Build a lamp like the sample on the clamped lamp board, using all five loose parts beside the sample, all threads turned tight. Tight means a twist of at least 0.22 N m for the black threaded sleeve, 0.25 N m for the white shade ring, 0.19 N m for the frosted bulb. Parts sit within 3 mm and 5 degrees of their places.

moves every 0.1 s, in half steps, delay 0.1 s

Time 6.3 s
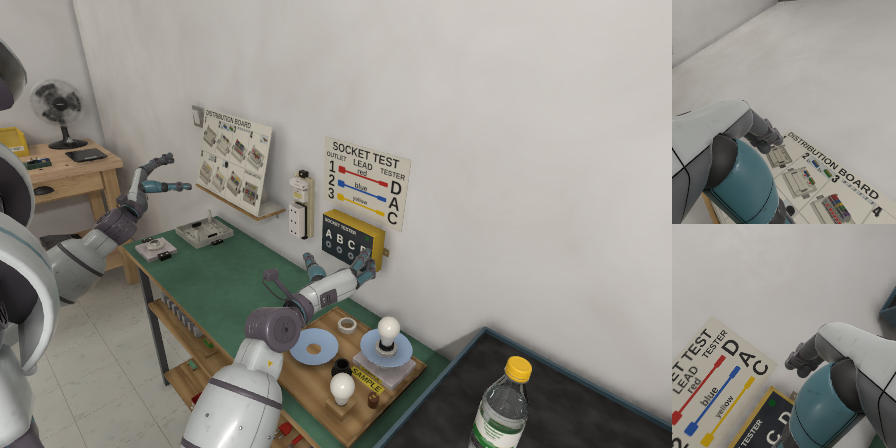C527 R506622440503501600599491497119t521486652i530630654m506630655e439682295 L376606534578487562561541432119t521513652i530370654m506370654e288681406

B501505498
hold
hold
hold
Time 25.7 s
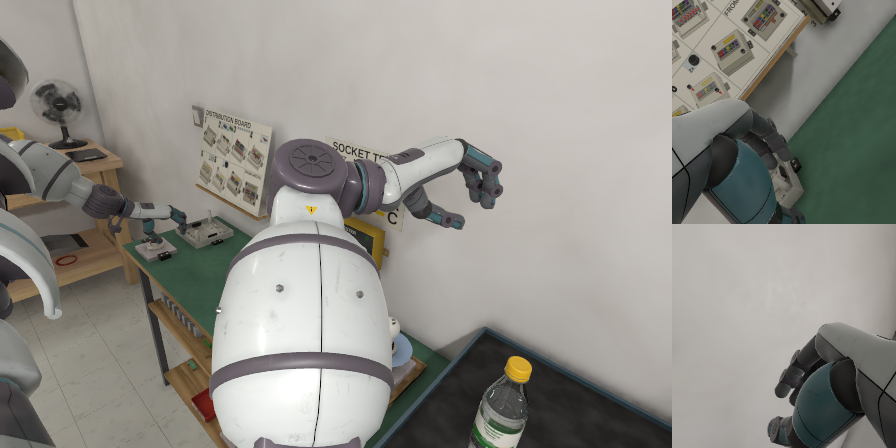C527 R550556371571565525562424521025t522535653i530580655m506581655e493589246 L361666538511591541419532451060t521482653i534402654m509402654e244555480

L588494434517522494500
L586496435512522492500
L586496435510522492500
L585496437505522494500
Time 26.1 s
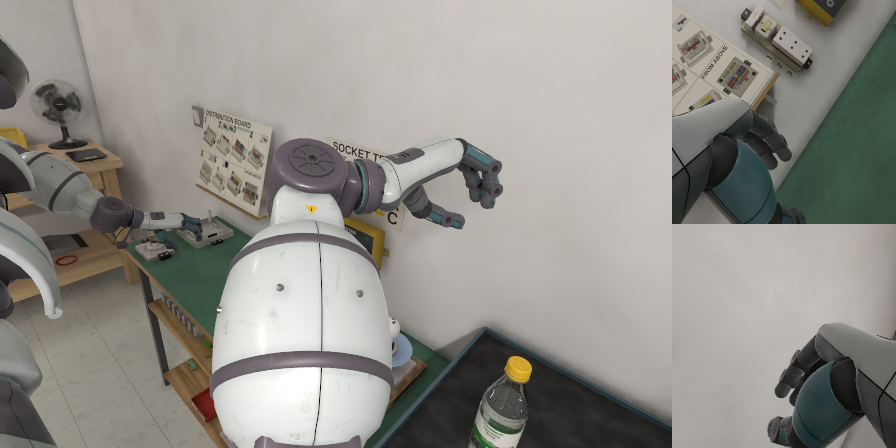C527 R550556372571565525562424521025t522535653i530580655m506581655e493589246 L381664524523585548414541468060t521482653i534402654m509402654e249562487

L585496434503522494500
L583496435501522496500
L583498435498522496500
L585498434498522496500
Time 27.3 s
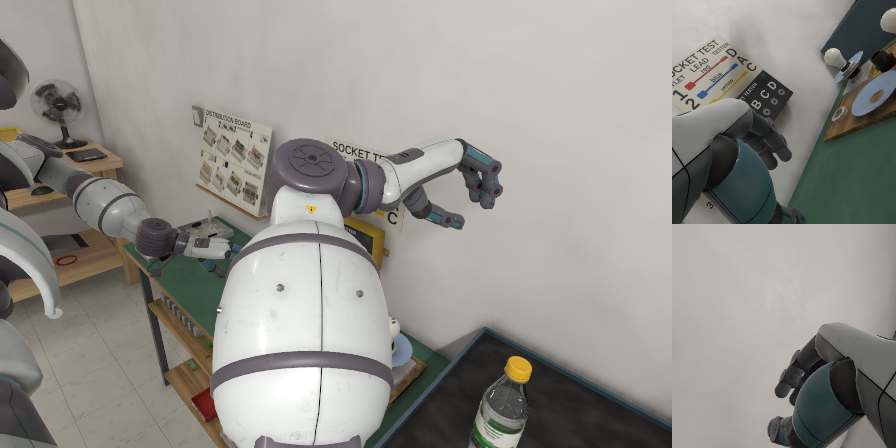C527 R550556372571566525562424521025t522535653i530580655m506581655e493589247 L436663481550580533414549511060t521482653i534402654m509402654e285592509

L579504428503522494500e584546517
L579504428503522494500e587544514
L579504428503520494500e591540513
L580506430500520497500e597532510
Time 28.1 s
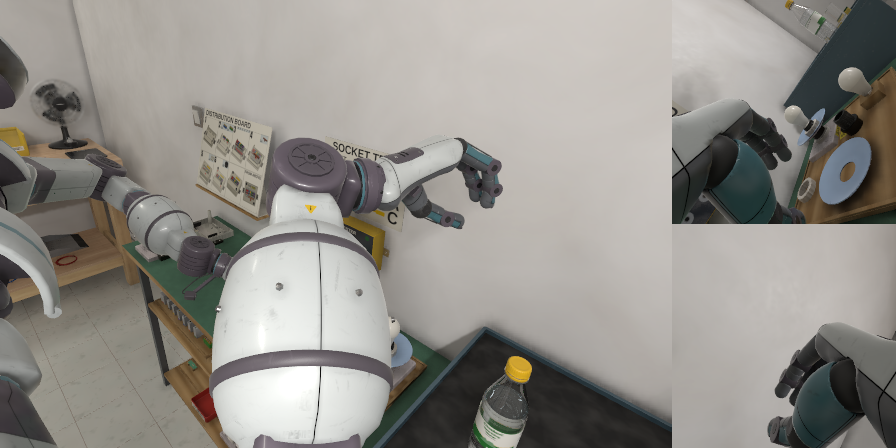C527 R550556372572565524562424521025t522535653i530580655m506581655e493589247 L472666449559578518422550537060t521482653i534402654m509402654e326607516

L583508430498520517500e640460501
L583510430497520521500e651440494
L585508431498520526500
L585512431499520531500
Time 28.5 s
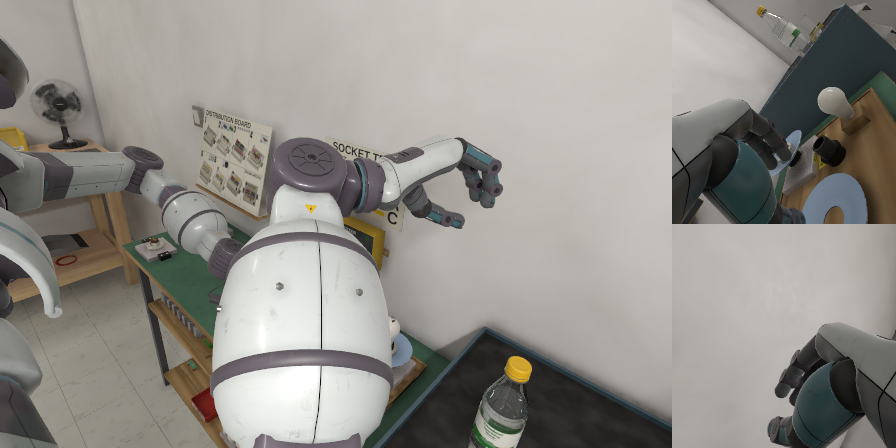C527 R550556372571566524562424521025t522535653i530580655m506581655e493589247 L489668434551586509423541548060t521482653i534402654m509402654e356599516

L583512432499518531500
L579516437500518533500
L568518446500516533500e651376418
L555512461500512524500e621394418
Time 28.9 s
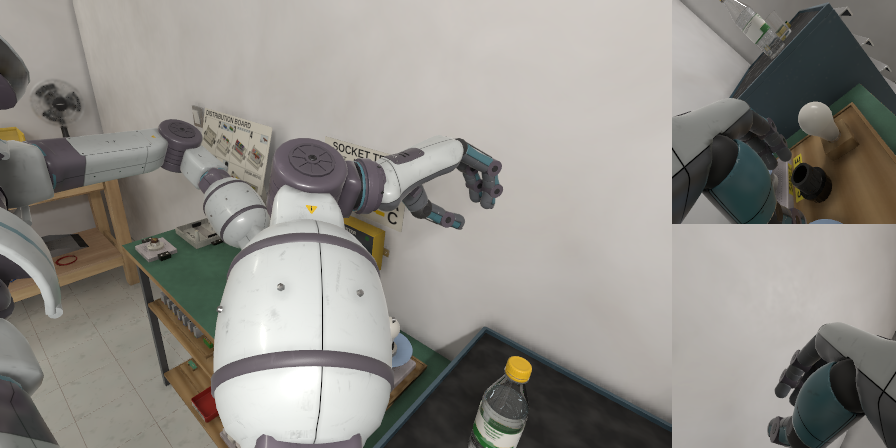C527 R550556372571566524562424521025t522535653i530580655m506581655e493589247 L506672420531595503423523559060t521482653i534402654m509402654e392577506

L534512474499506516500e583422432
L512506490500502508500e542458463
Le511484488
L496502502
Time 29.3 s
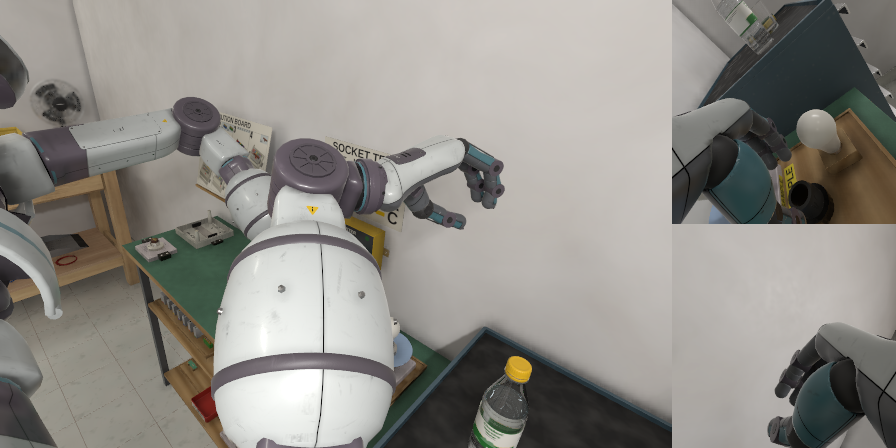C527 R550556371571565525562424521025t522535653i530580655m506581655e493589247 L512674415521598502423515562060t521482653i534402654m509402654e410560492

hold
hold
hold
L501500499
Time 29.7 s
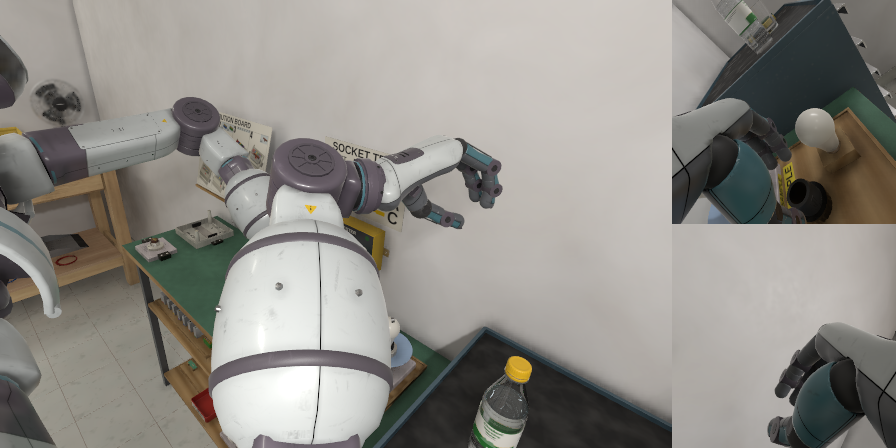C527 R550556372571565525562424521025t522535653i530580655m506581655e493588246 L512674415521598502423515562060t521482653i534402654m509402654e410560492

hold
hold
hold
hold
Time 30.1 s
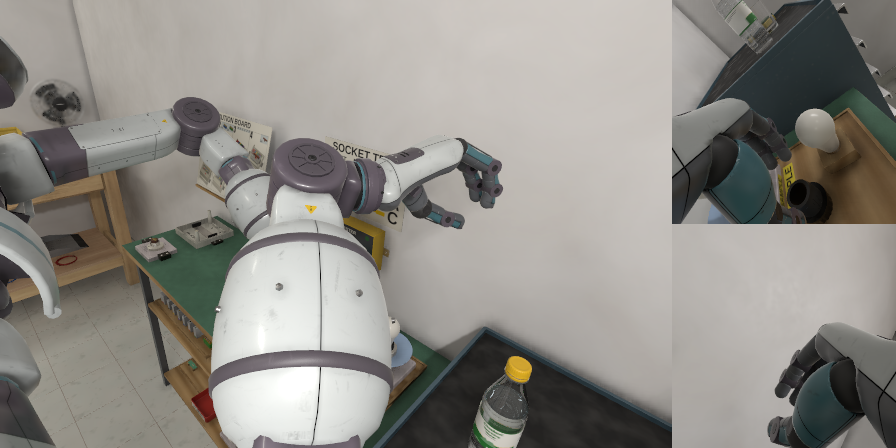C527 R550556372571565525562424521025t522535653i530580655m506581655e493588246 L512674415521598502423515562060t521482653i534402654m509402654e411560492

L501504499499502507500t500497500i500501500m500501500
L501508499499502513500t500494500i500504500m500504500
L504510498499500518500t500494500i500505500m500505500
L504516498498498523500t500495500i500505500m500505500
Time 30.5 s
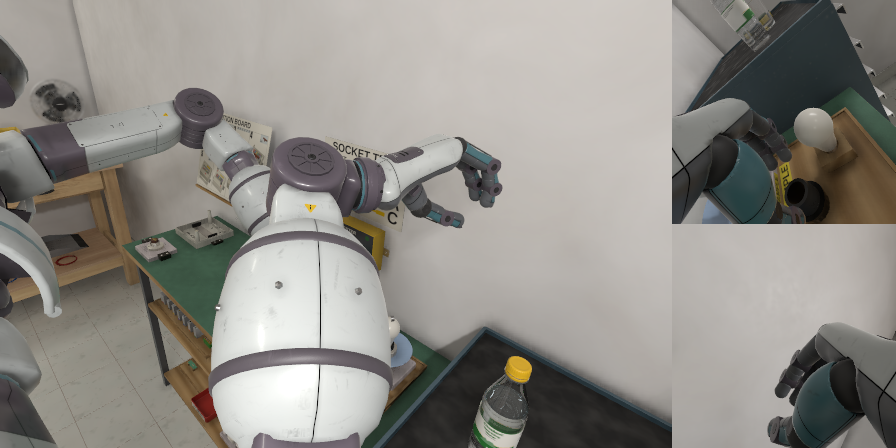C527 R550556372571565525562424521025t522535653i530580655m506581655e493588246 L512676415515599501423511563054t521478653i534404654m509404654e415554488

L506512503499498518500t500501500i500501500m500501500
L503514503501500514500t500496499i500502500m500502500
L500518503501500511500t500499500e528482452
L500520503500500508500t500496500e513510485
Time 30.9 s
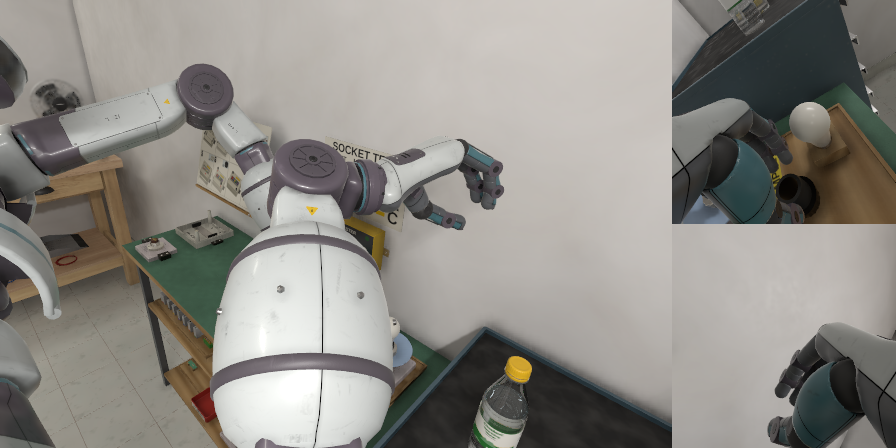C527 R550556371571566525562424521025t522535653i530580655m506581655e493589246 L512679415503600500422502563048t521475653i534408654m509407654e428538467

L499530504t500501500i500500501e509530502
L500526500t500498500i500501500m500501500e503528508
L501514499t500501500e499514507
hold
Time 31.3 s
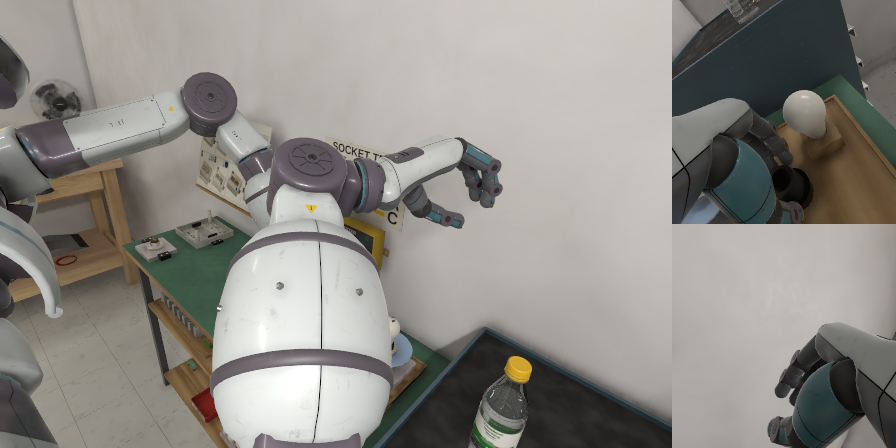C527 R550556372571565525562424521025t522535653i530580655m506581655e493589246 L512684416500600500422500562045t521474653i534409655m509409654e430542466

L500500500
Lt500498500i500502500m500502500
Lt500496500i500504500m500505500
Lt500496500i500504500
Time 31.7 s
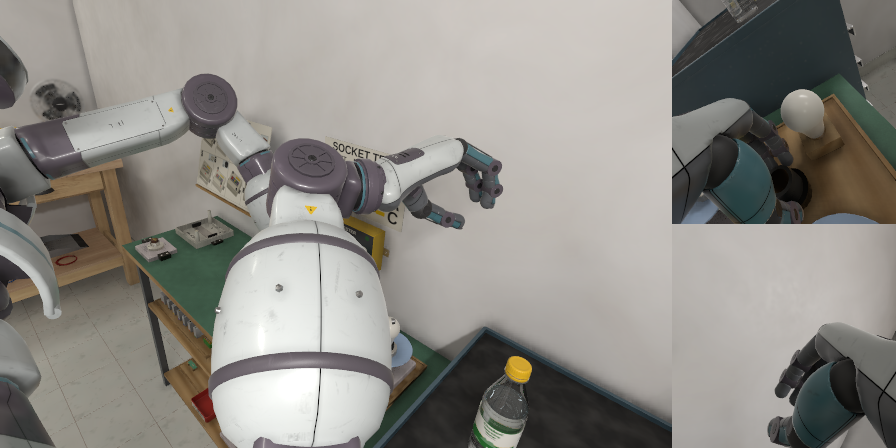C527 R550556371571565525562424521025t522535653i530580655m506581655e493589246 L512684415500600500422500562043t521473653i534411654m509410654e430542466

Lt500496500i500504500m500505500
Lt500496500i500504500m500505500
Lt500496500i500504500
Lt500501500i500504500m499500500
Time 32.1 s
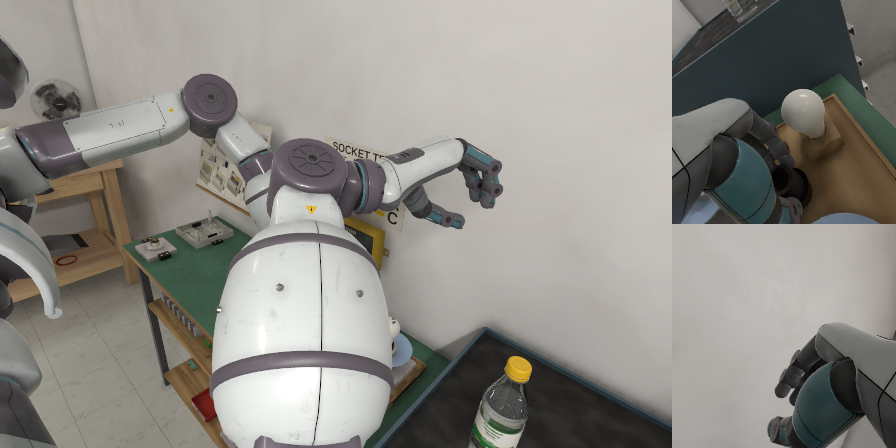C527 R550556372571565525562424521025t522535653i530580655m506581655e493589246 L512684415500600500422500562033t522469653i534416654m509416654e430542466

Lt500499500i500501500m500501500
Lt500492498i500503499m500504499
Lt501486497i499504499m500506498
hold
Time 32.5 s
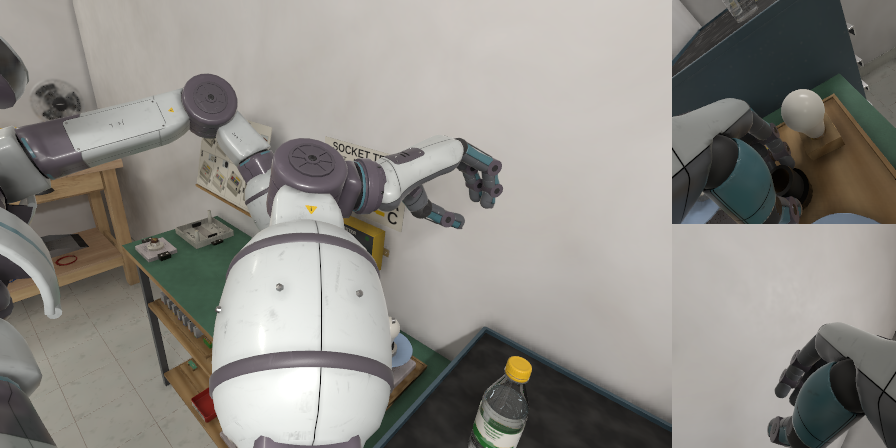C527 R550556372571565525562424521025t522535653i530580655m506581655e493589246 L512684415500600500422500562032t521469653i534417655m509417654e430542466

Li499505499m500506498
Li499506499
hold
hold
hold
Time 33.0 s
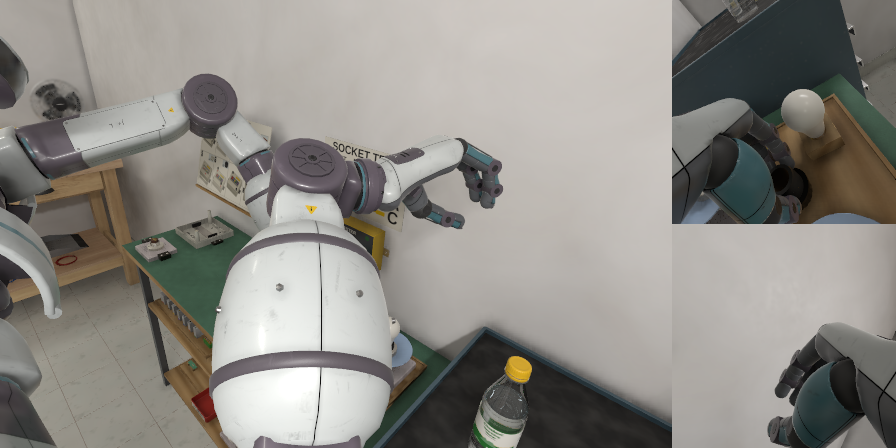C527 R550556372571565525562424521025t522535653i530580655m506581655e493589246 L512684415500600500422500562030t521468653i533417655m509417654e430542466

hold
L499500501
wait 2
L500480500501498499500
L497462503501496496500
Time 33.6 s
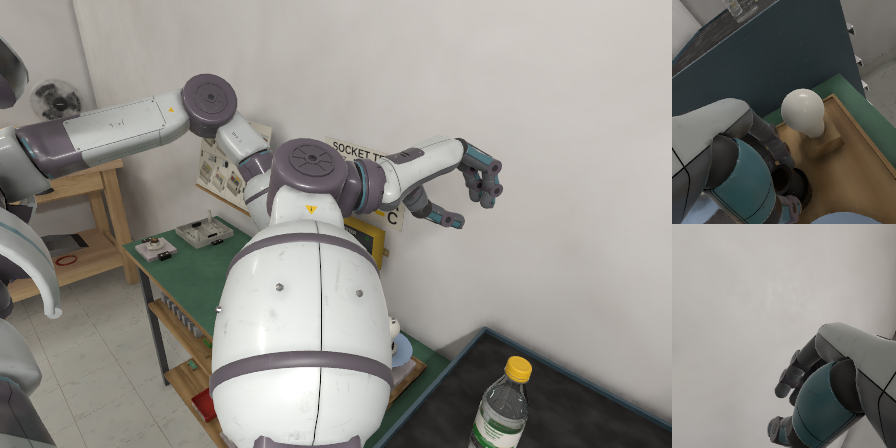C527 R550556372571565525562424521025t522535653i530580655m506581655e493589246 L512684416500600500422500562030t521468653i533417655m509417654e430542467

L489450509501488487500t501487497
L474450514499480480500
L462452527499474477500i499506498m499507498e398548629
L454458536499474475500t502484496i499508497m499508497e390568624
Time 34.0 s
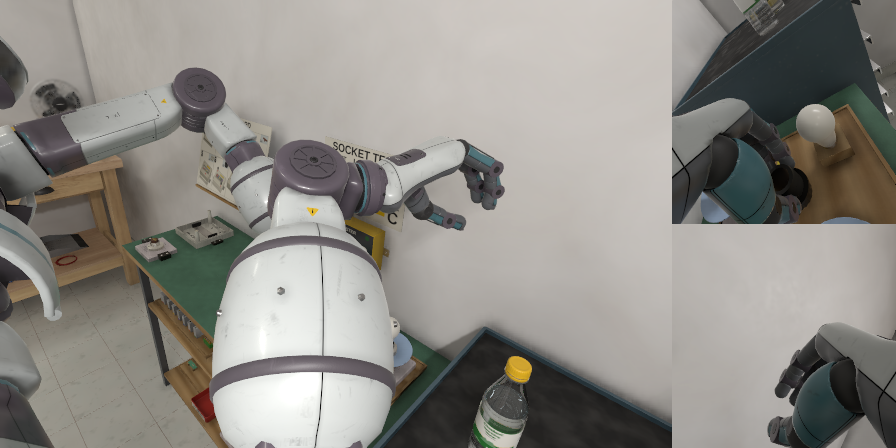C527 R550556371571565525562424521025t522535653i530580655m506581655e493588246 L509674418510599501416508553030t521467653i533417655m509417654e420541479

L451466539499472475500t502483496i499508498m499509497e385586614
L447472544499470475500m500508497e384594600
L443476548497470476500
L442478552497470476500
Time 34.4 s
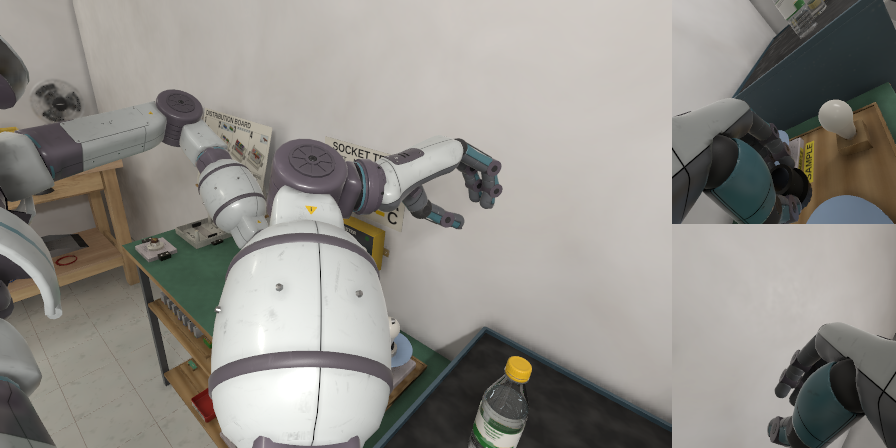C527 R550556372571566525562424522025t522535653i530580655m506581655e493589246 L498666427527596505409524534029t522467653i533417654m509418654e396557503

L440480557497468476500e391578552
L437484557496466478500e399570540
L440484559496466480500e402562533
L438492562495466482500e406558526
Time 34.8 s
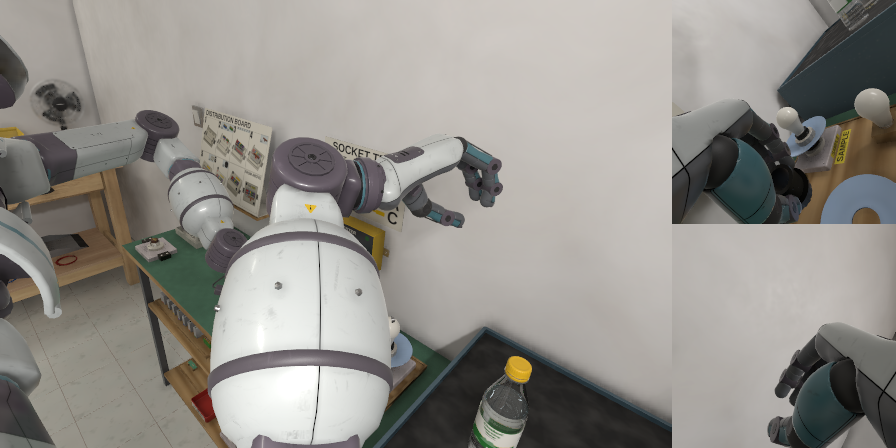C527 R550556372571565525562424521025t522535653i530580655m506581655e493588246 L486661439541591511409540511029t522467653i533417654m509418654e372573515

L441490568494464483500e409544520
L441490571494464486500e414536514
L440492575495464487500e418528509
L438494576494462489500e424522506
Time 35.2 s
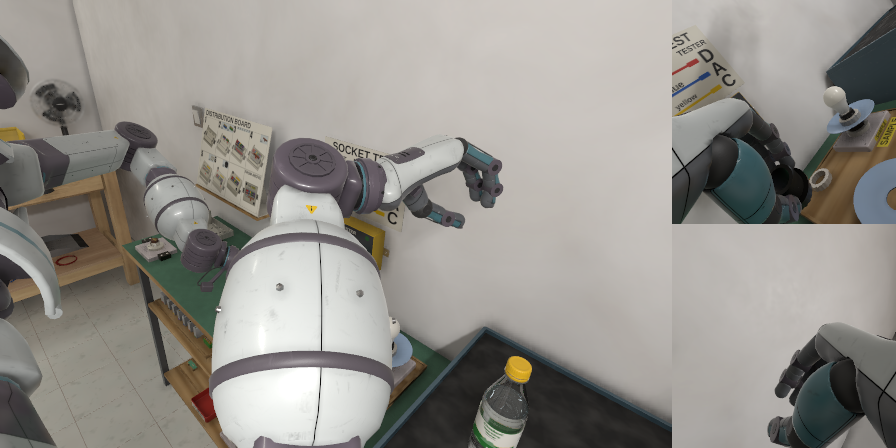C527 R550556372571565525562424521025t522535653i530580655m506581655e493588246 L473658455547586519414550486029t522467653i533417654m509418654e352583519

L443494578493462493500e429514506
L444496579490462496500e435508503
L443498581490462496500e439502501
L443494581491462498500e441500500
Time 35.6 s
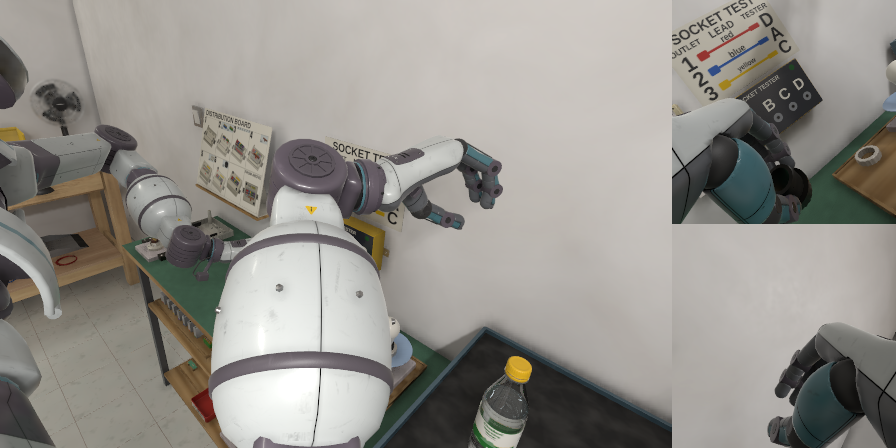C527 R550556372571565525562424521025t522535653i530580655m506581655e493589246 L460656472545585526425552459029t522467653i533417654m509418654e336586520

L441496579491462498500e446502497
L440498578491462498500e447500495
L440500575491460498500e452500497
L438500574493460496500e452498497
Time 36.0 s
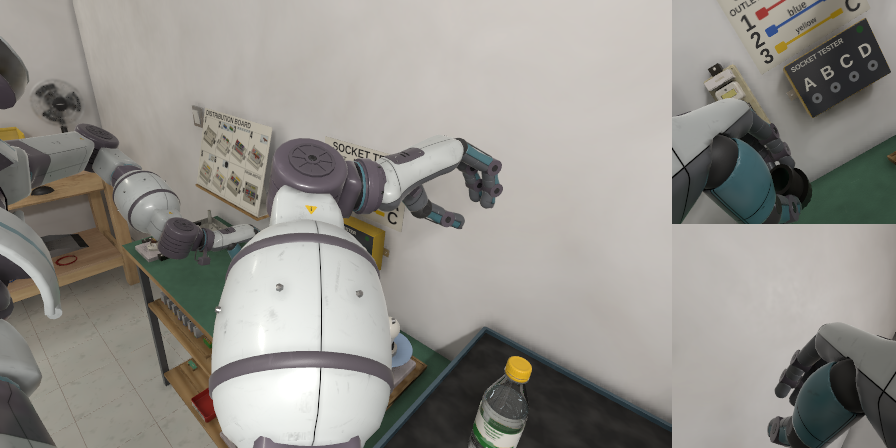C527 R550556372571565525562424521025t522535653i530580655m506581655e493589246 L447655489540586532441550437029t522467653i533417654m509418654e322585520

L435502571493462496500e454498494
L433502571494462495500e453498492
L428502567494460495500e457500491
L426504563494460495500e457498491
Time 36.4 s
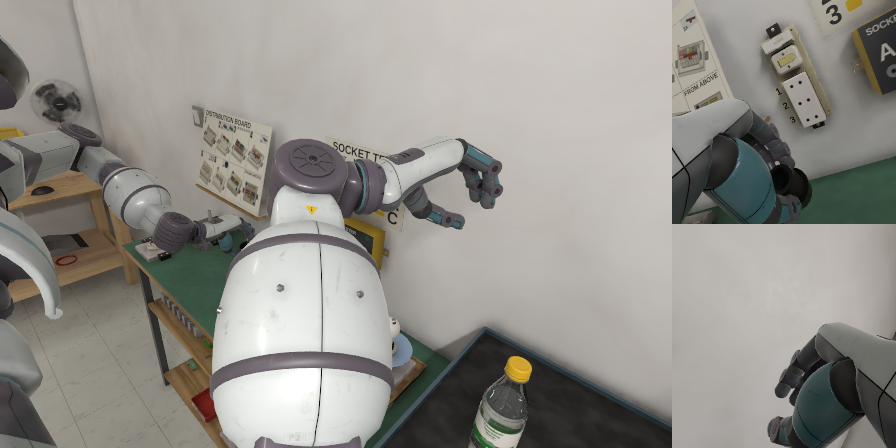C527 R550556372571565525562424521025t522535653i530580655m506581655e493589246 L432655505534586537464548420029t522467653i533417655m509418654e311585518

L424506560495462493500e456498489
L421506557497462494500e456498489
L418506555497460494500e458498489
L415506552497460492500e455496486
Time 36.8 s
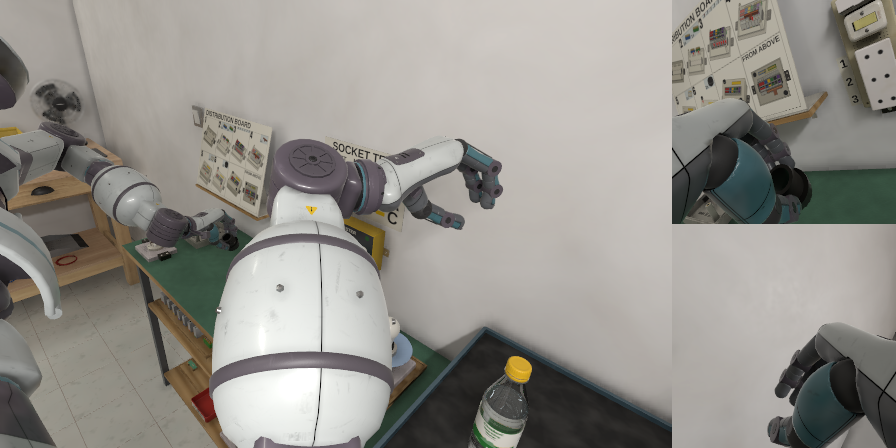C527 R550556372571565525562424521025t522535653i530580655m506581655e493589246 L415655518527586543490547412029t522467653i533417655m509418654e300584516

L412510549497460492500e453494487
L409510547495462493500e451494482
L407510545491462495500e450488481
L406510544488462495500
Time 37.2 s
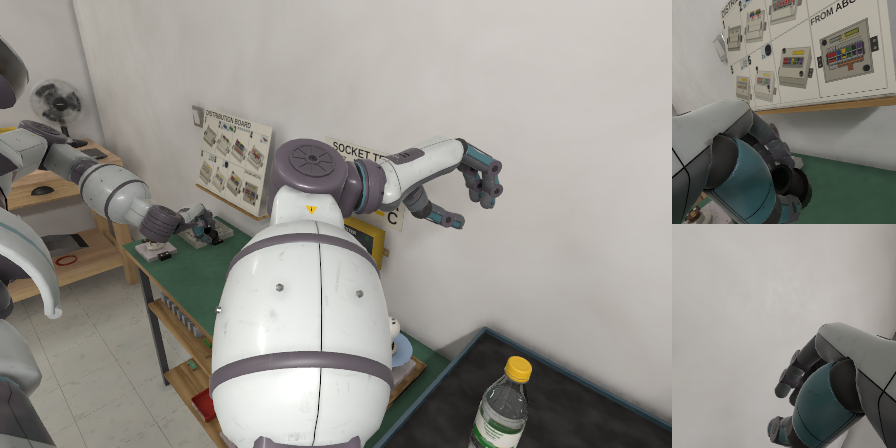C527 R550556372571565525562424521025t522535653i530580655m506581655e493589246 L397656527521586546515544411029t522467653i533417655m509418654e288583512

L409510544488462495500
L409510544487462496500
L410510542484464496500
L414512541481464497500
